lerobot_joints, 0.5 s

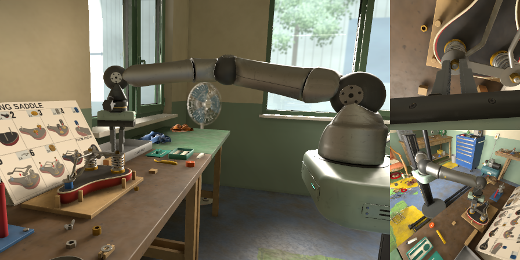R joints 30 77 73 63 -71 81 100, 708 -3 128, 0 0 -100, 93 35 0, 12. Torso joints 549. Base. Camera 270 707 313, 24 -96 -15, -97 -25 3
{"j1.pos": 29.6, "j2.pos": 77.2, "j3.pos": 73.3, "j4.pos": 63.4, "j5.pos": -71.0, "j6.pos": 81.4, "j7.pos": 99.7, "grip.pos": 11, "t1.pos": 548.6, "forward.pos": 0.0, "left.pos": 0.0, "turn_left.pos": 0.0}

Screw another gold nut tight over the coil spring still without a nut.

{"j1.pos": 29.0, "j2.pos": 75.7, "j3.pos": 70.6, "j4.pos": 63.2, "j5.pos": -68.2, "j6.pos": 80.0, "j7.pos": 146.6, "grip.pos": 8, "t1.pos": 548.8, "forward.pos": 0.0, "left.pos": 0.2, "turn_left.pos": 0.0}
